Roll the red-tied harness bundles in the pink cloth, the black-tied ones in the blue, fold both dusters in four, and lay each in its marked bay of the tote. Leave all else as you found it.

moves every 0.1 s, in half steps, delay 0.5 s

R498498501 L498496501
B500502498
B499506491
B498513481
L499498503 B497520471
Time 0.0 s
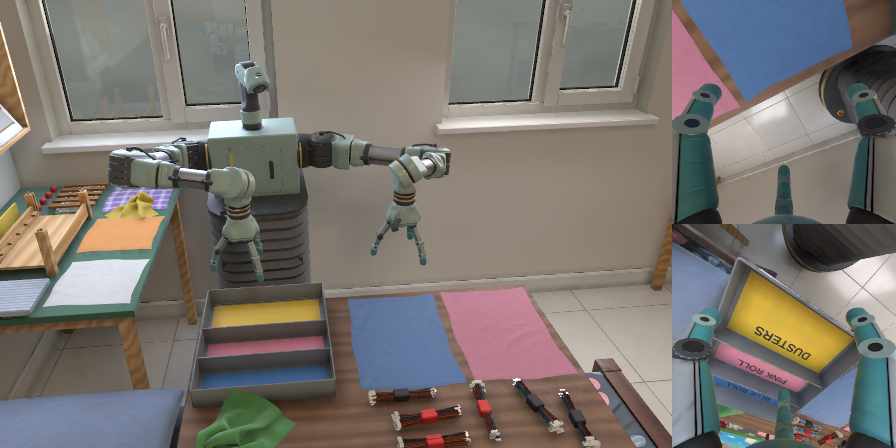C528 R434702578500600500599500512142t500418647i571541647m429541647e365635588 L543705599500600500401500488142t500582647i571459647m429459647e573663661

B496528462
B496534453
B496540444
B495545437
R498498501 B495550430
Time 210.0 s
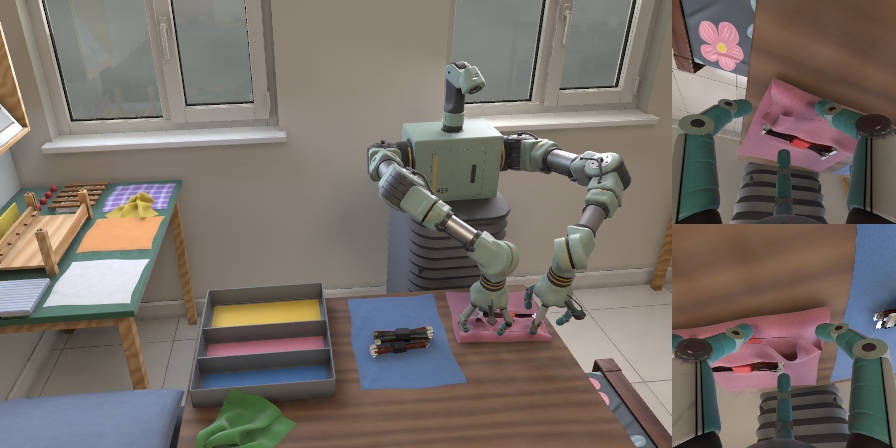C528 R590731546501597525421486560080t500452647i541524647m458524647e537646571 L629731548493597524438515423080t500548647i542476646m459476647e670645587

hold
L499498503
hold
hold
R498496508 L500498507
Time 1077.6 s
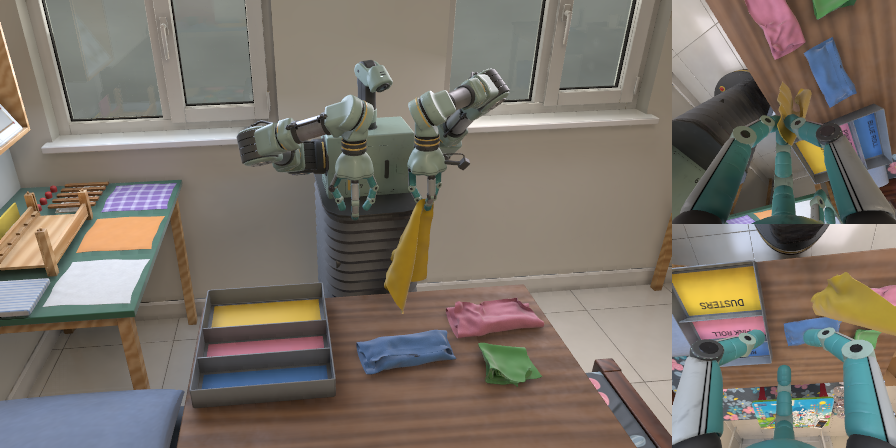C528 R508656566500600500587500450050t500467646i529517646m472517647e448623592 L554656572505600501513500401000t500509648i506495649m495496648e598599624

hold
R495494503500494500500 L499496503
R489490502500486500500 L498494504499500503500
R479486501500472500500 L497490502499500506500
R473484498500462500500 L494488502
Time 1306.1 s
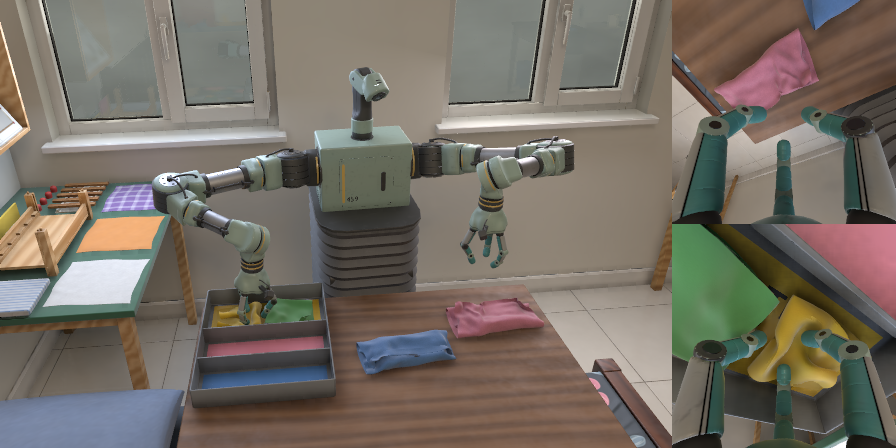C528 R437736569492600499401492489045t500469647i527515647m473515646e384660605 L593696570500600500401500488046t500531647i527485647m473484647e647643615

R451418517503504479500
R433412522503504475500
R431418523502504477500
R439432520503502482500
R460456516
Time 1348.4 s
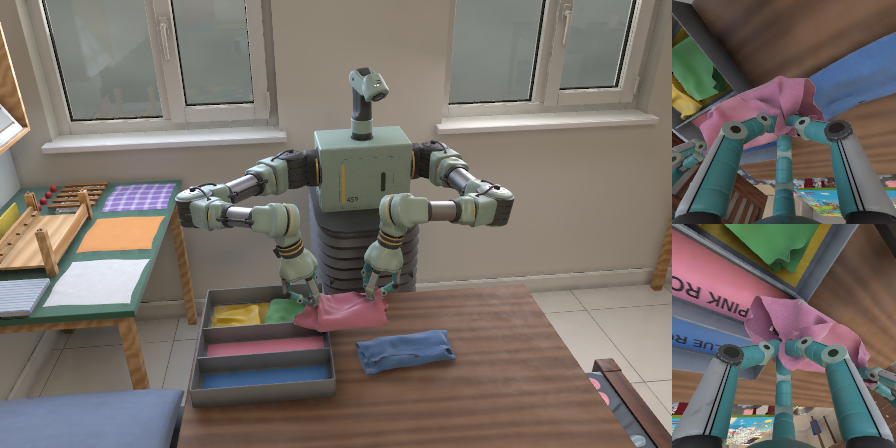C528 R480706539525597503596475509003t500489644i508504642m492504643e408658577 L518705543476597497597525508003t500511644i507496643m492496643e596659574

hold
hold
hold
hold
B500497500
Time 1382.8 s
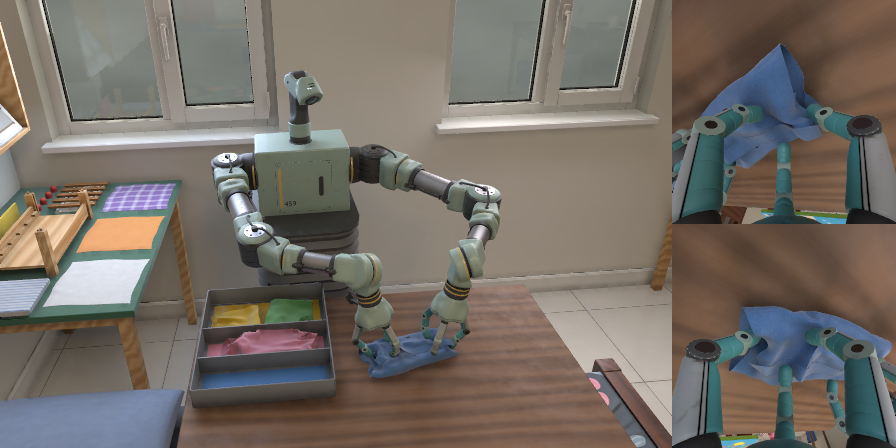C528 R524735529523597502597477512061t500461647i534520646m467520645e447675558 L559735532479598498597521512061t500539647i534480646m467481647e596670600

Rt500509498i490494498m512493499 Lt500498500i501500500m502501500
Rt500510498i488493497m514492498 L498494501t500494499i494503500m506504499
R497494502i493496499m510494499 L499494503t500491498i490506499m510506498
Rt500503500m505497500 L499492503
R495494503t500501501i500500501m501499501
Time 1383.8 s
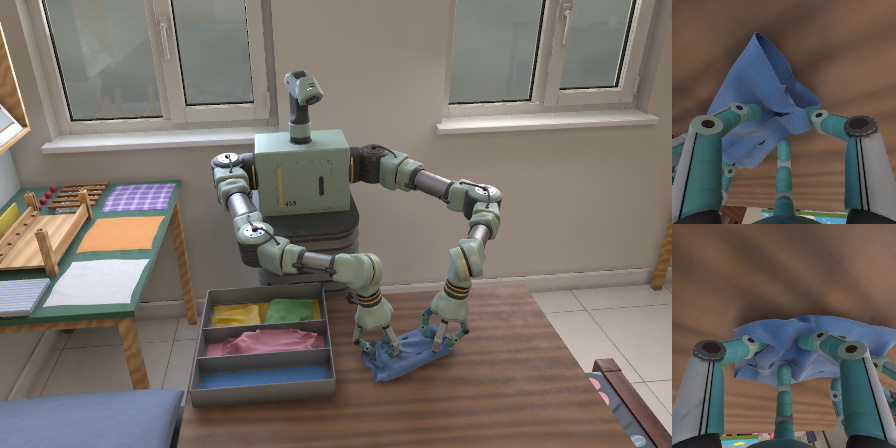C528 R524734529522597502597477512040t500472645i523513645m474516645e447674558 L560734532479598498597521512045t500530645i530483646m476486645e596670600

R494492502500500504500 L504492502500500496500
R489492502500500507500m499500501 L505492504500500493500t500501500
R487492501499500510500t500489500i509505501m493504500 L508492505501500490500
R481492500498500511500m493504500 L512492504501500490500
R477492501498500511500 L515490505501500490500
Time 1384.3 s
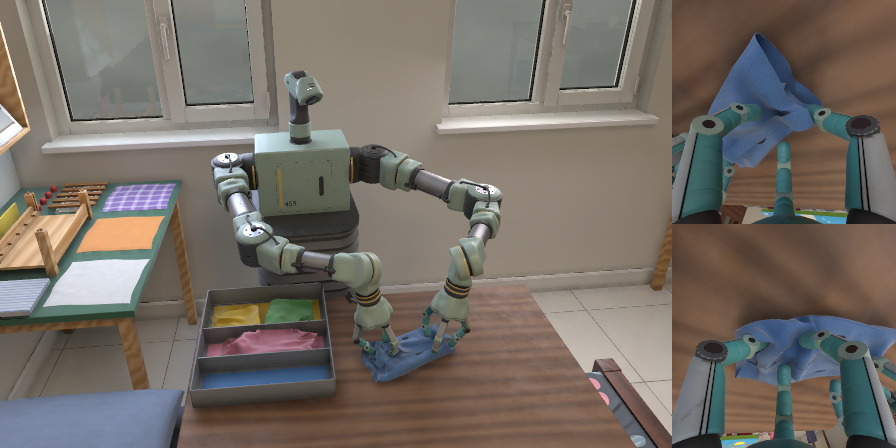C528 R524734529522597502597477512042t500472646i525514646m473516646e446674558 L560733532479598498597521512060t500538646i533481647m468481646e596670600

R472490501498500511500 L520490506501500490500
R469490501498500511500 L523490507501500490500
R468490502499500510500 L526490507501500490500
R467490500499500510500 L529490508501500490500
R469490501499500510500 L526490507501500490500
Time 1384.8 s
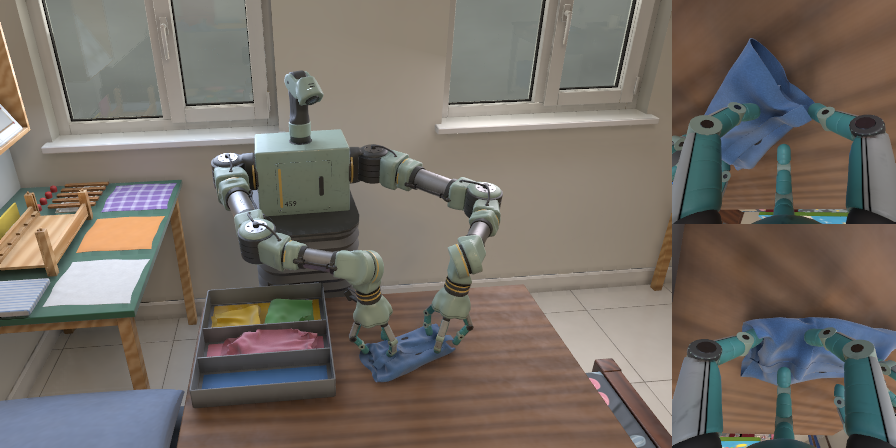C528 R521733528516599502598484512059t500462646i532519646m467519646e448672558 L562732533484599498598516512062t500539646i533480647m467481647e596668600

R472490501499500510500 L523492507502500492500
R479494501 L515494505
hold
hold
hold
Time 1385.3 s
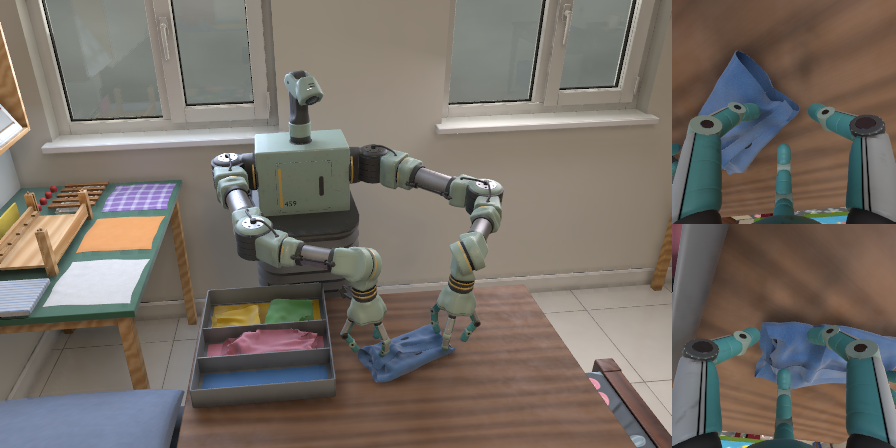C528 R515731528509600501599491512061t500461646i533519647m466520646e445669557 L568731534491600499599509512062t500539646i533480647m467481647e597666601

hold
R500496500500496500500 L497496507499496503500
R501498497500494500500 L493496512497494507500
R502498492500488500500 L491498520494488513500
R504498488499484498500 L488500526493484519500
R504498483499480498500 L489502531492480521500
R504500483499478498500 L487502532492478524500
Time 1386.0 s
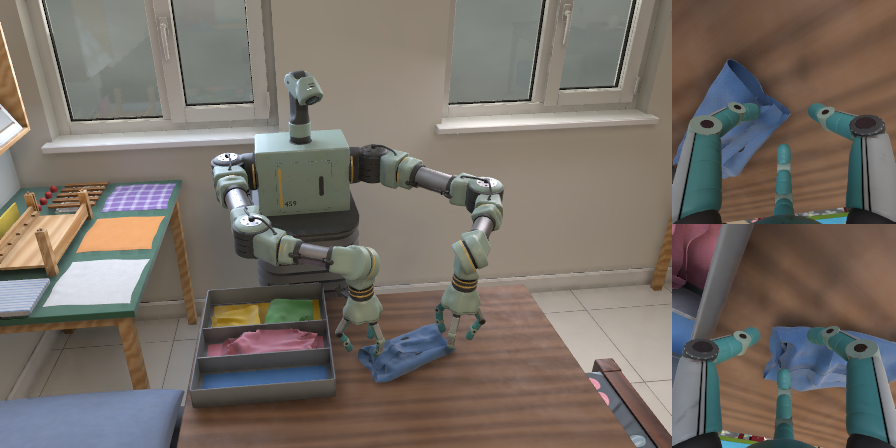C528 R513731528506600501599493512061t500461646i533519647m466520646e445668556 L570731534493600499599507512062t500539646i533480647m467481647e597665601

R504500483500478500500 L487504535492478524500
R505500485500478500500 L487502535493478526500
R505500482500478500500 L487502535493478526500
R506500484500478500500 L486502533493478526500
R505500482500478500500 L486504533493480526500
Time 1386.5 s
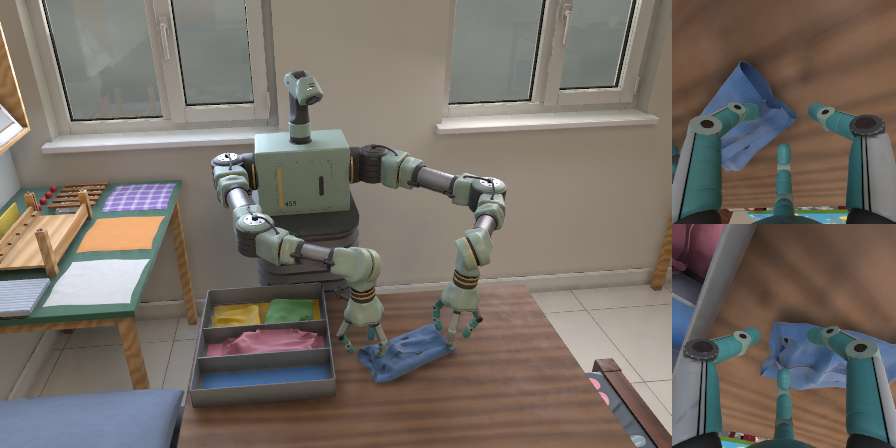C528 R514731525507600501597493521061t500461646i533519647m466520646e448667557 L568731538483598495596517521062t500539646i533480647m467481647e602668609

R505500485498480501500 L486504533493480523500
R503498486498482501500 L488502529494482520500
R502498492497486499500 L489500524495486518500
hold
R497498499499496498500
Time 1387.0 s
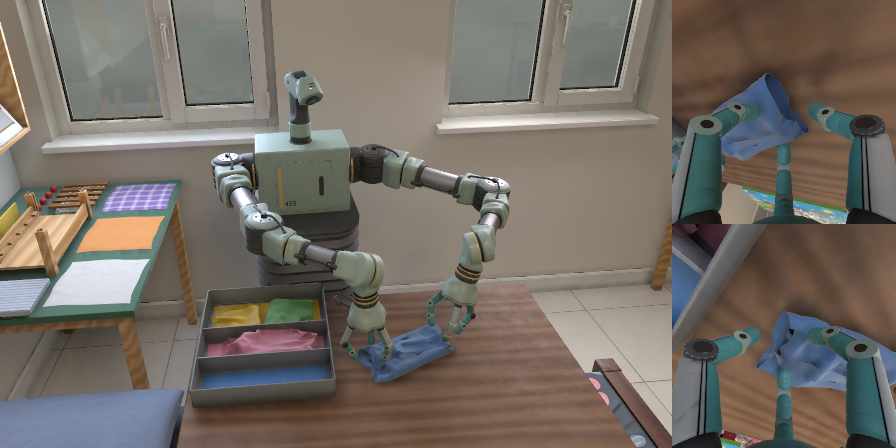C528 R516732522506600503593493536061t500461646i533519647m466520646e454667560 L565732544468594486588534533062t500539646i533480647m467481647e608673620

hold
hold
hold
hold
hold
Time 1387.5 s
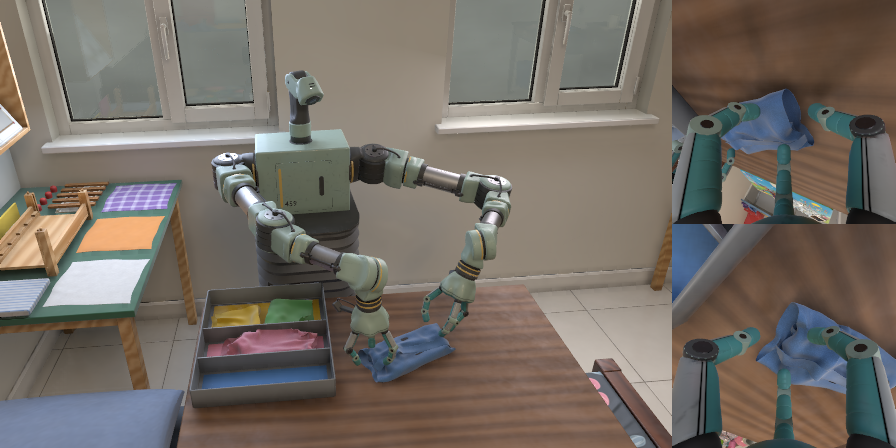C528 R517732519506600503589494545061t500461646i533519647m466520646e458667562 L563733548459589479579546540062t500539646i533480647m467481647e610675627

hold
R496496505
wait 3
R490478506 L494482499t500508500i508496500m492496500
R482456509 L491468497t500517500i515492500m485491500
R472428508500498500500 L484452494501502497500t500524500i521488500m479488500
R462414508 L477448491500508496500t500524500i524486500m476486500e493478474
R453414504499494503500 L475454490500520488500t500526500i524486500m476486500
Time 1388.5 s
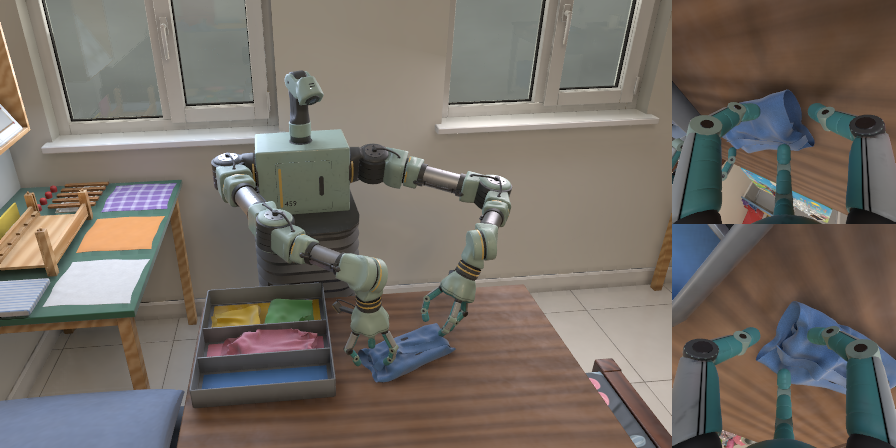C528 R517732519506600503589493545061t500461646i533519647m466520646e458667562 L563733548459589479579546540062t500539646i533480647m467481647e610675627

R446420501499492503500 L473466491499530484500i517490499m482490499
R441430497499490503500 L476474492499538479500t500509500i510495499
R438438497499490503500 L475480495499542479500t500505499
R434444497499488503500 L478482495498544478500i501499500
R431448497498488504500 L476484496499544477500t500502500
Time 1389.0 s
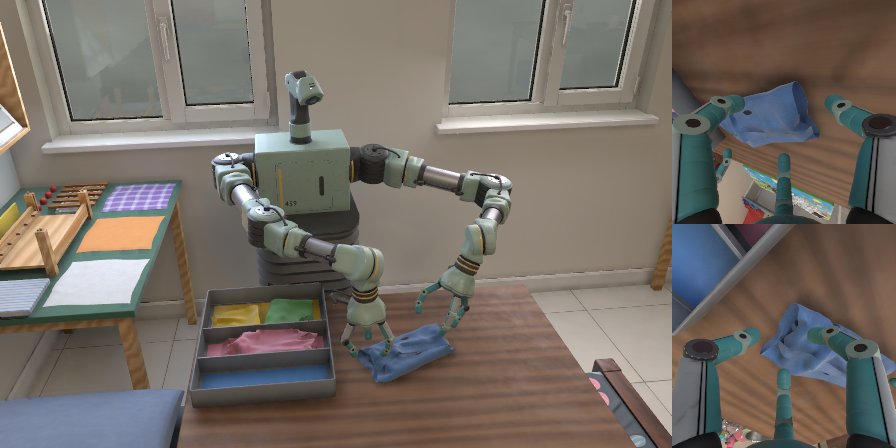C528 R512720520506600503588494546061t500461646i533519647m466520646e450659558 L561726546460589480581545537126t500570647i561464648m439465648e610672624

R429450496498488504500 L476486496499542477500
R426454495498488504500 L476488496499542477500
R422458493498488504500 L476490496500542478500
R417464494498488504500 L478490495498544478500
R415466493498488504500 L478492495498544478500
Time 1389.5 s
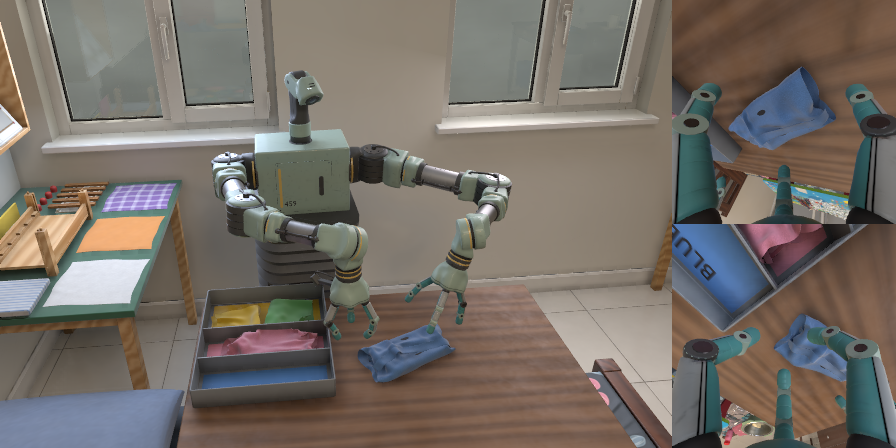C528 R501709519504600502585496553061t500461646i533519647m466520646e438651555 L557722545468594489593533513142t500583646i571459647m429459647e606668615

R413468494499490503500 L476494496498544478500
R410470493499488503500 L476496496500542481500
R406472491499488503500 L475496495499542487500
R403476489500486500500 L477498493498540489500
R396476486500486500500 L479498492497540492500
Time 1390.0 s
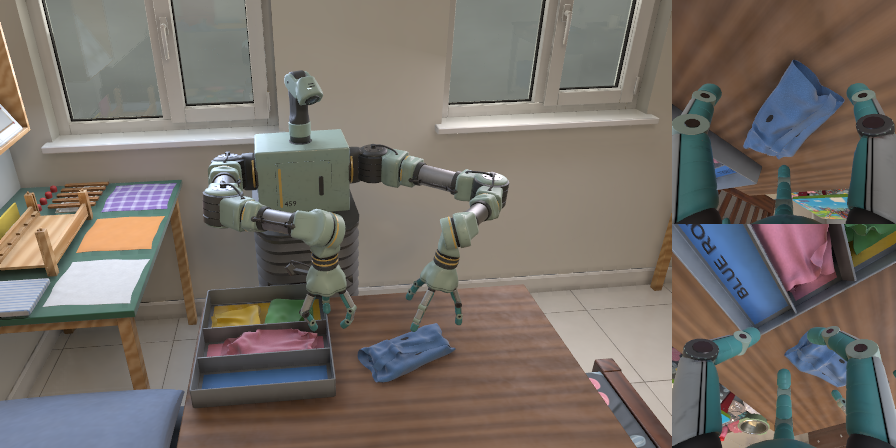C528 R488702517501600500581499559061t500461646i533519647m466520646e425644554 L553721544479598496597520488142t500582647i571459647m429459647e601663607

R390476485500484500500 L479500492497540492500
R386476481500484500500 L480502494498540494500
R381476481500484500500 L477502493498540494500
R377478479500486500500 L479504492498540494500
R372480478500486500500 L479504492498540494500
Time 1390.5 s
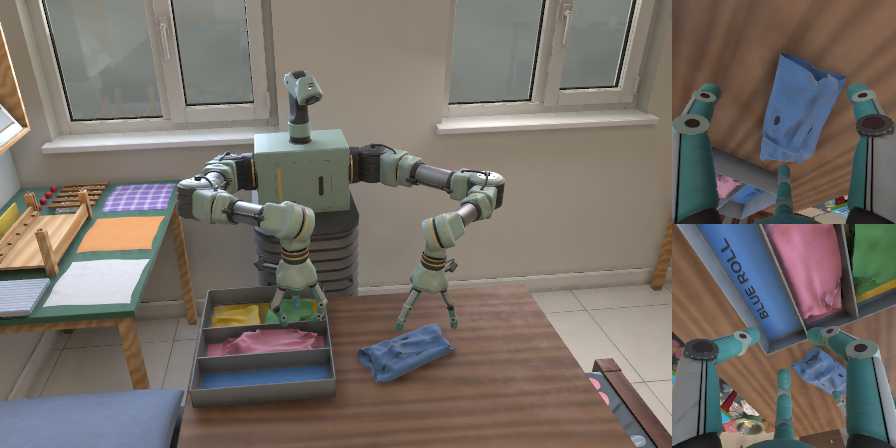C528 R468696514500600500575500566061t500461646i533519647m466520646e410640555 L549721543490599499591509459142t500582647i571459647m429459647e597660600

R367482474501484502500 L477506491498542494500
R363482471500484500500 L479508492498540494500
R360486471501484502500 L477510491498542494500
R358486472500486500500 L480510491497540495500
R360490471500486500500 L480512491497540495500
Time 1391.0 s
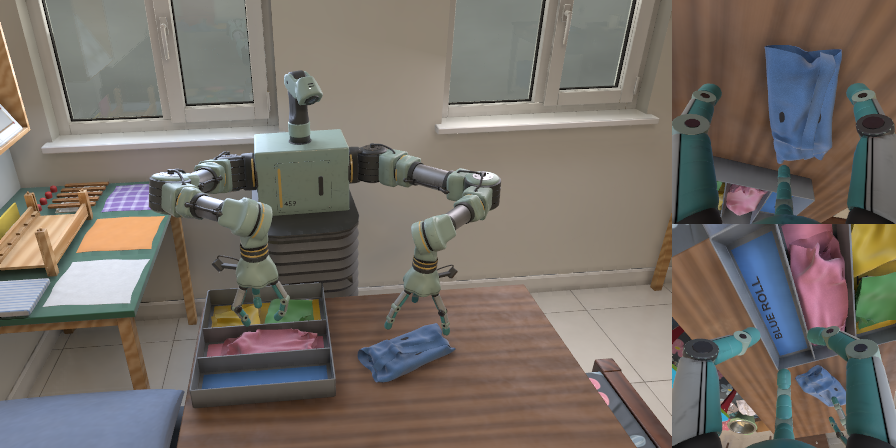C528 R446692510500600500568500573061t500461646i533519647m466520646e394637559 L545722541494600501576505436142t500582647i571459647m429459647e593659596

R375492476498488501500 L484510494497534495500
R400494481498490501500 L487508494500526496500
R436496489 L491504497498516497500
L496502500499508498500
hold
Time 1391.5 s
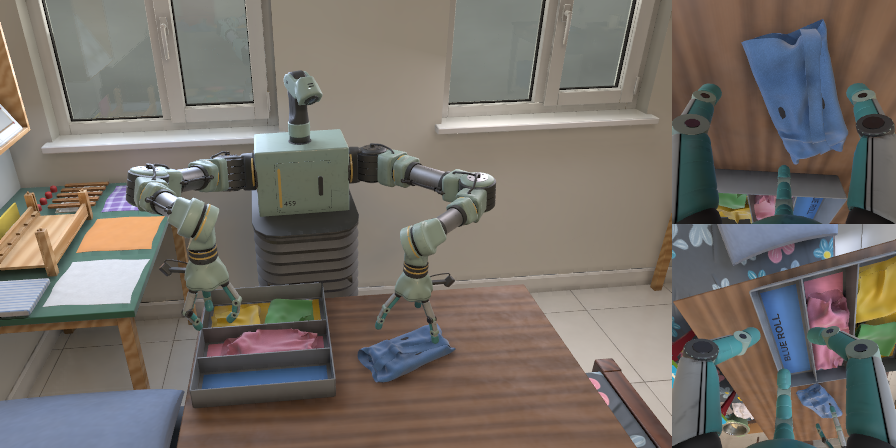C528 R419690504500600500560500580061t500461646i533519647m466520646e381636564 L541724539498600501556502417142t500582647i571459647m429459647e589658592

hold
hold
hold
hold
hold
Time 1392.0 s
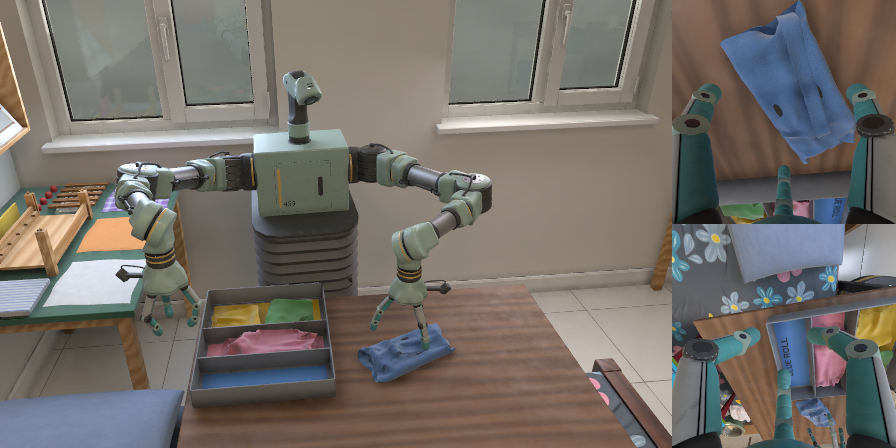C528 R406690501500600500557500583061t500461646i533519647m466520646e377636566 L540726538500600500546500411142t500582647i571459647m429459647e587658590

R504498502 L504498502
R506498501
hold
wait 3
Lt500501499i501500499m499499499
Lt500507495i507496496m493496496
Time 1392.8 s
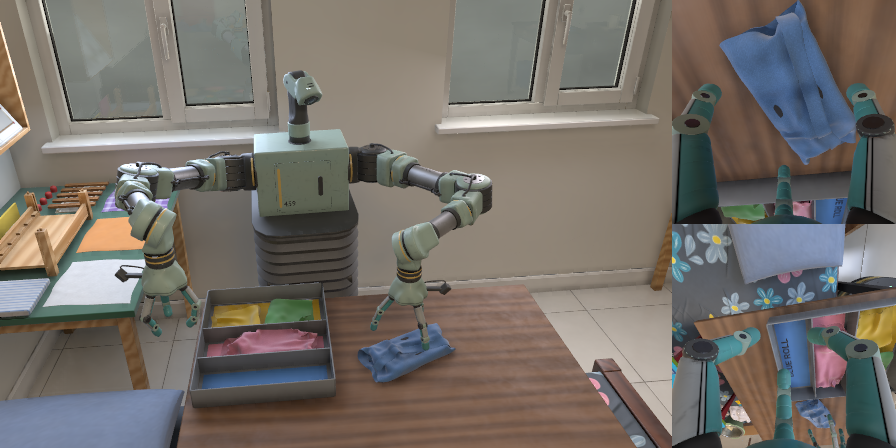C528 R406690500500600500557500582061t500461646i533519647m466520646e377636565 L540726538500600500546500411142t500582647i571459647m429459647e587658590

Lt500517489i516491490m484491490
Lt500523484i521488485m479488485
Lt500520484i519489485m482489485
Lt500511490
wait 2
Lm498499498
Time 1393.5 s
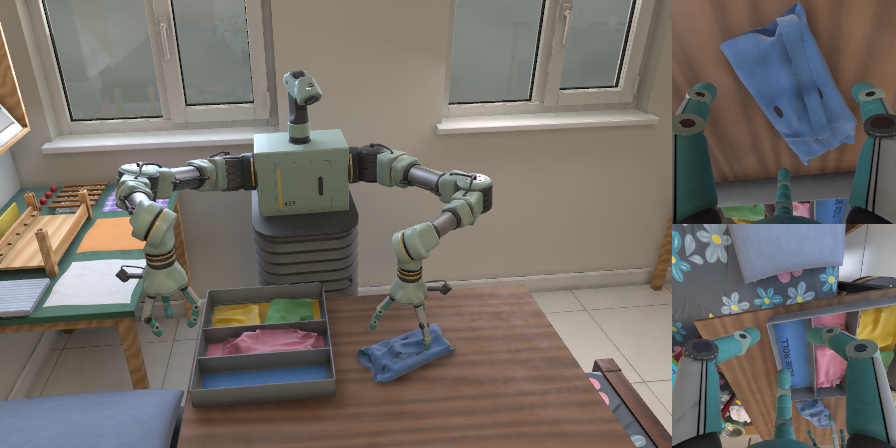C528 R406690500500600500557500582061t500461646i533519647m466520646e378636565 L540726538500600500546500411142t500598637i584451639m416452639e587658590

L499500503t500492507i492505505m507505505
L499504503t500487511i488507509m511507509
L499510503m511507509
L501516502i494504505m506503504
L501522502t500495503i494503504m505503503
L501524502t500498502i496502503
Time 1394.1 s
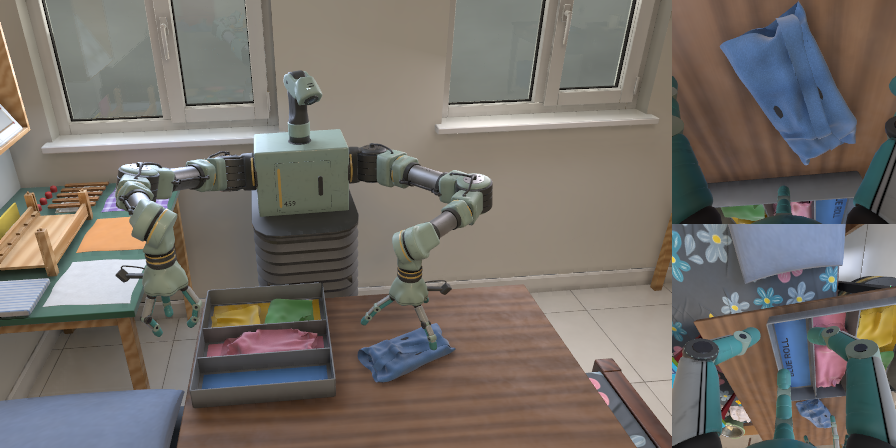C528 R406690500500600500557500582061t500461646i533519647m466520646e378636565 L540726538500600500546500411142t500607628i594445630m408447631e587658590

L501526502t500498500i496502502m504502502
L501526502t500494502i491505505m510505505
L501526502t500498501i498501501m501500500
L501526502t500495503i494504503m505503502
L501526502t500492504i490506505m508505504
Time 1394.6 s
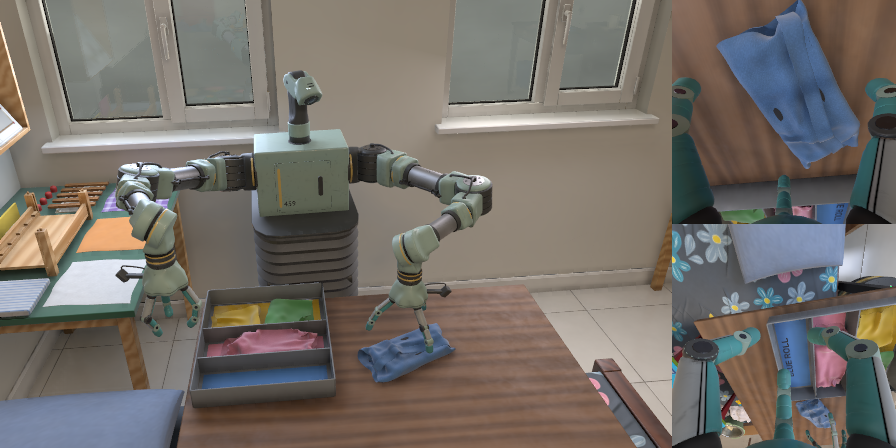C528 R406690500500600500557500582061t500461646i533519647m466520646e378636565 L540729538500600500546500411142t500594639i582452638m419453639e587660590

L501526502t500490505i487508506m512507506
L501524502t500500502i502499501m498499501
L501520502t500508497i511494495m490494495
L501514502i512493494
Lm493496496
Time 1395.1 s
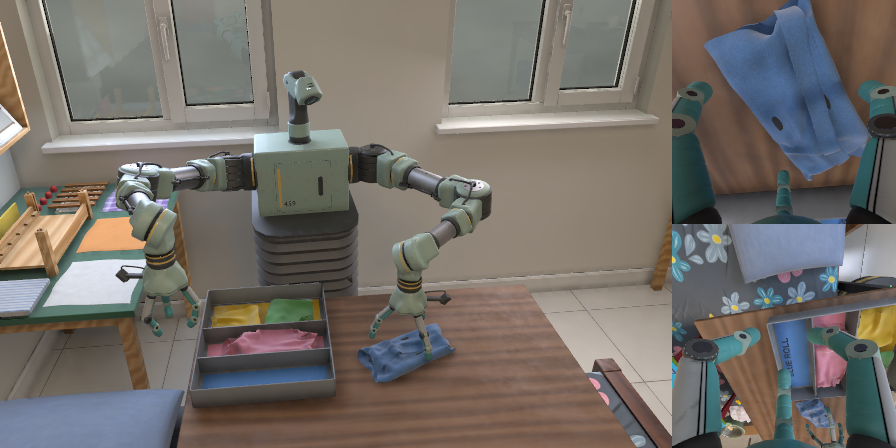C528 R406690500500600500557500582061t500461646i533519647m466520646e378636565 L540735538500600500546500411142t500588642i574457643m427458643e587663590

hold
L498498501t500501499
hold
hold
Lt500495503i497502502m504502502
